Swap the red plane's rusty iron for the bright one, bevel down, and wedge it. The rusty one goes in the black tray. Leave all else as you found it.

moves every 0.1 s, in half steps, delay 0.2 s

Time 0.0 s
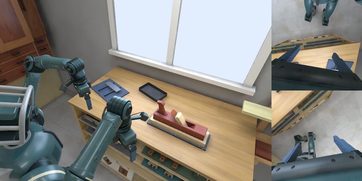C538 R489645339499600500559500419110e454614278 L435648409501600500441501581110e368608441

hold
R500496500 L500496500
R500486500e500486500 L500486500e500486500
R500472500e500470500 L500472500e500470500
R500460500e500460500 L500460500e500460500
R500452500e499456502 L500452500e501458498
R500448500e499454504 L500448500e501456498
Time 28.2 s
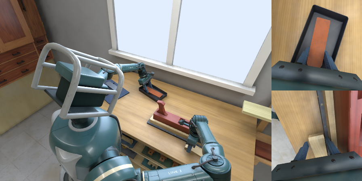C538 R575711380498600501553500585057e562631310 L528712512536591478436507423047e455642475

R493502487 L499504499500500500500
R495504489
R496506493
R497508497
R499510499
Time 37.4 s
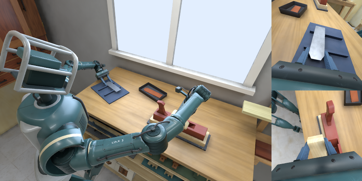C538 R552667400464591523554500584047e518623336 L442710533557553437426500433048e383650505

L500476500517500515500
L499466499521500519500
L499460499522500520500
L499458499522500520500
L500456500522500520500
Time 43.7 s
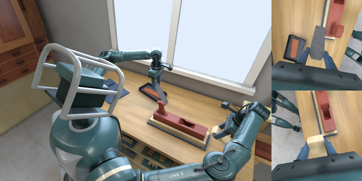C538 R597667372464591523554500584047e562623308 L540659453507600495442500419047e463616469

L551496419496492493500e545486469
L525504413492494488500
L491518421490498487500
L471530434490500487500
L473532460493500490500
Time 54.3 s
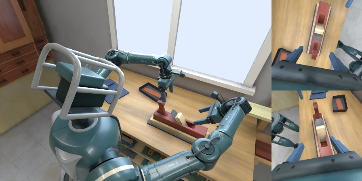C538 R581666397441572537553500585090e559631325 L548654427518598489447500415089e470613464

hold
L499500501
L497500500
hold
hold
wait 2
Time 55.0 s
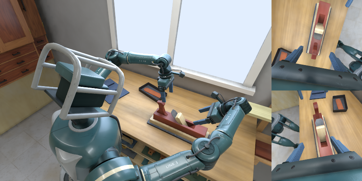C538 R581666397441572537553500585090e559631325 L547655427518598489447500415089e470613464

hold
hold
hold
hold
hold
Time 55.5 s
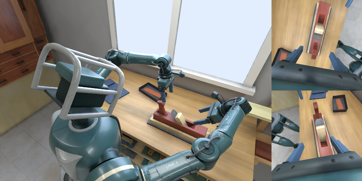C538 R581666397441572537553500585090e559631325 L547654427518598489447500415089e470613464

hold
hold
hold
hold
hold
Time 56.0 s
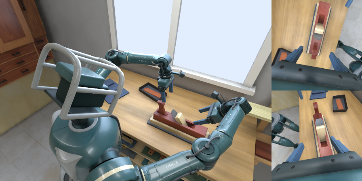C538 R581666397441572537553500585090e559631325 L547654427518598489447500415089e470613464

done
